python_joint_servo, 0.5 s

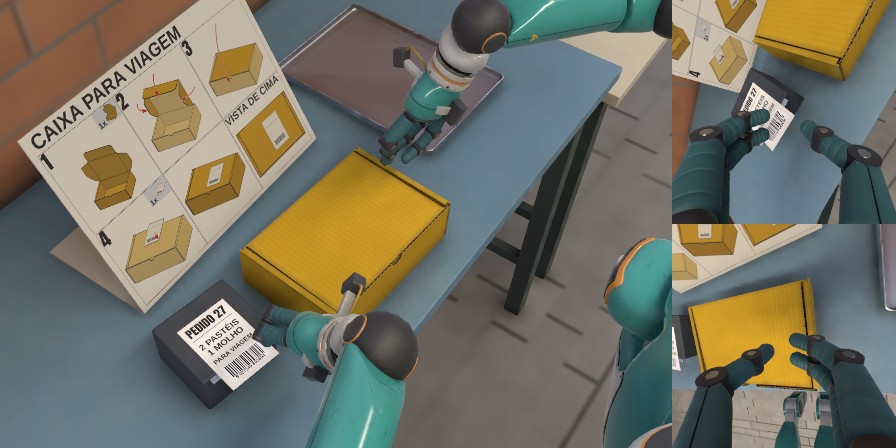R joints 78 54 -55 101 -105 77 -18, 542 -110 151, 29 25 -92, -13 -95 -30, 16, tips 0 -19 145, 12 14 147, -12 14 146. L joints 63 78 -58 134 -136 65 -84, 480 214 134, 62 -14 -77, -76 -31 -56, 32, tips 0 26 145, 12 -23 146, -12 -23 146. Torso joints 467. Base. Camera 130 600 1013, 37 -50 -78, -80 -59 0
right.servo_j([1.361, 0.939, -0.951, 1.771, -1.833, 1.349, -0.315])
right.gripper.move(0.016)
right.move_thumb(0.000, -0.019, 0.145)
right.move_index(0.012, 0.014, 0.147)
right.move_middle(-0.012, 0.014, 0.146)
left.servo_j([1.104, 1.357, -1.012, 2.330, -2.371, 1.140, -1.468])
left.gripper.move(0.032)
left.move_thumb(0.000, 0.026, 0.145)
left.move_index(0.012, -0.023, 0.146)
left.move_middle(-0.012, -0.023, 0.146)
torso.move(0.467)
base.move(0.000, 0.000, 0.000)

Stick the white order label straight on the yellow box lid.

right.servo_j([1.318, 0.971, -0.873, 1.683, -1.726, 1.221, -0.614])
right.gripper.move(0.011)
right.move_thumb(0.000, -0.016, 0.145)
right.move_index(0.012, 0.012, 0.146)
right.move_middle(-0.012, 0.013, 0.146)
left.servo_j([0.985, 1.509, -1.057, 2.297, -2.520, 0.771, -1.769])
left.gripper.move(0.035)
left.move_thumb(0.000, 0.027, 0.145)
left.move_index(0.012, -0.026, 0.147)
left.move_middle(-0.012, -0.025, 0.147)
